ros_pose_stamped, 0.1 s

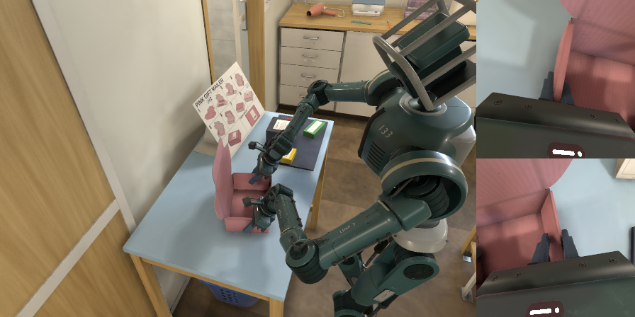R 517 -128 57, 55 2 -84, 9 -100 3, 25. L 501 89 22, 56 6 -82, 10 -99 -1, 10. Base. Camera 318 850 1019, 19 -74 -65, -98 -20 -6
right_pose: {position: {x: 0.5166, y: -0.1281, z: 0.0573}, orientation: {x: 0.957, y: 0.046, z: 0.285, w: 0.002}}
right_gripper: {position: 0.0249}
left_pose: {position: {x: 0.5006, y: 0.0885, z: 0.0224}, orientation: {x: -0.954, y: -0.048, z: -0.296, w: 0.018}}
left_gripper: {position: 0.0097}
base: {forward: 0.0000, left: 0.0000, turn_left: 0.000}

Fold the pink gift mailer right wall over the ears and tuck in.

right_pose: {position: {x: 0.5172, y: -0.1274, z: 0.0568}, orientation: {x: 0.958, y: 0.046, z: 0.283, w: -0.009}}
right_gripper: {position: 0.0394}
left_pose: {position: {x: 0.4995, y: 0.0877, z: 0.0055}, orientation: {x: -0.951, y: -0.047, z: -0.305, w: 0.022}}
left_gripper: {position: 0.0137}
base: {forward: 0.0001, left: 0.0000, turn_left: 0.000}
